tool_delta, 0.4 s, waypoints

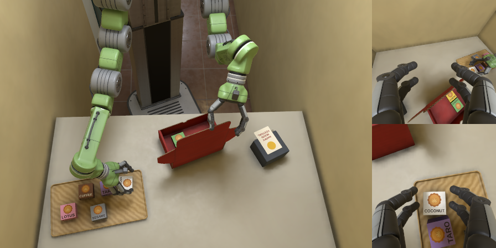R -181 1220 329, 47 88 3, 5 1 -100, 64, tips 18 -40 146, 18 40 147, -18 40 146, -18 -40 147. L 171 899 423, -16 64 -75, -98 0 20, 68, tips 18 42 147, 18 -42 147, -18 -42 147, -18 42 147. Base. Camera 1288, 4 90 43, 100 -5 0

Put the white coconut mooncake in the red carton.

R490499523500500500488t500507499i500490499m500490499r500510499 L500500500500500500501t500500500i500500500m500500500r500500500
